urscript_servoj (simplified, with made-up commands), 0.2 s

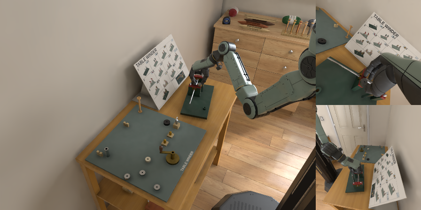R joints 53 25 93 28 -92 -44, 520 -410 116, 0 -1 -100, 100 -4 0, 20, tips 10 35 149, 31 74 150, 8 74 150, -13 49 79. Torso joints 673. Base. Camera 331 762 976, 27 -70 -66, -94 -34 -2
servoj([0.9306, 0.4440, 1.6239, 0.4863, -1.6135, -0.7597])
rq_move(211)
set_thumb([0.010, 0.035, 0.149])
set_index([0.031, 0.074, 0.150])
set_middle([0.008, 0.074, 0.150])
set_ring([-0.013, 0.049, 0.079])
set_torso([0.673])
set_base([0.000, 0.000, 0.0000])

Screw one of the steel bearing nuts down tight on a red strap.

servoj([0.8775, 0.3770, 1.7284, 0.4655, -1.6386, -0.7045])
rq_move(220)
set_thumb([0.020, 0.039, 0.148])
set_index([0.031, 0.073, 0.149])
set_ring([-0.013, 0.049, 0.080])
set_base([0.000, 0.000, 0.0004])
